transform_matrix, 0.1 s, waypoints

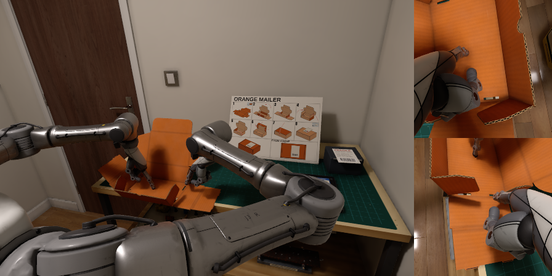R 590 -197 908, -25 -16 -95, 57 77 -28, 0, tips 29 90 95, 27 149 112, 6 44 69, -10 41 63. L 603 132 904, -26 57 -78, -32 71 63, 0, tips 29 -91 94, 27 -158 100, 5 -43 69, -11 -41 64. Base. Camera -42 -444 1419, 86 30 -41, 29 -95 -7
right matrix: -0.783 0.569 -0.252 0.590 0.614 0.772 -0.164 -0.197 0.101 -0.283 -0.954 0.908; gripper: 0.000; thumb: 0.029 0.090 0.095; index: 0.027 0.149 0.112; middle: 0.006 0.044 0.069; ring: -0.010 0.041 0.063
left matrix: -0.910 -0.319 -0.263 0.603 -0.414 0.708 0.572 0.132 0.004 0.630 -0.777 0.904; gripper: 0.000; thumb: 0.029 -0.091 0.094; index: 0.027 -0.158 0.100; middle: 0.005 -0.043 0.069; ring: -0.011 -0.041 0.064
base: 0.000 0.000 0.000

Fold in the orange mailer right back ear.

right matrix: -0.696 0.633 -0.338 0.589 0.680 0.732 -0.030 -0.207 0.229 -0.250 -0.941 0.915; thumb: 0.029 0.091 0.095; index: 0.017 0.154 0.105; middle: 0.006 0.043 0.069
left matrix: -0.905 -0.314 -0.286 0.602 -0.425 0.672 0.607 0.136 0.001 0.671 -0.742 0.898; index: 0.030 -0.149 0.111; ring: -0.010 -0.041 0.064
base: 0.001 0.000 0.000
